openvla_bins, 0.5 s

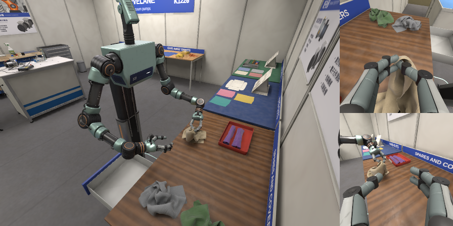R -14 172 910, 86 -10 51, 49 47 -74, 59, tips 0 -39 146, 12 37 147, -12 38 146. L 193 133 1163, -25 90 -36, -95 -16 27, 0, tips 0 7 145, 12 -3 146, -12 -3 145. Base. Camera 1716, -2 -84 -55

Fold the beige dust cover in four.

128 128 128 128 128 128 120 128 128 128 128 128 128 128 128 128 107 179 121 134 129 127 0 128 128 128 128 128 128 128 128 128 128 128 128
